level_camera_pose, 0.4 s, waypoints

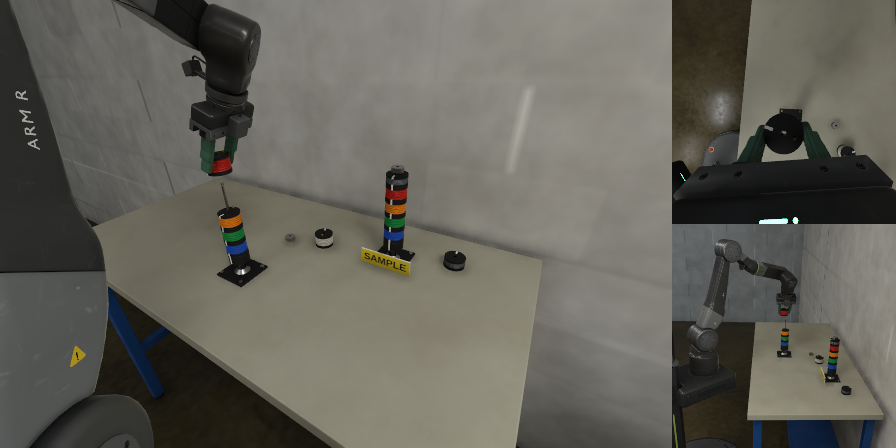R -243 186 602, -38 91 18, 43 0 90, 49. Camera 481, -2 49 87, 100 4 0
R439547400462591518543500590049

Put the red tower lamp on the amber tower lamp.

R437548406458591507518500598039
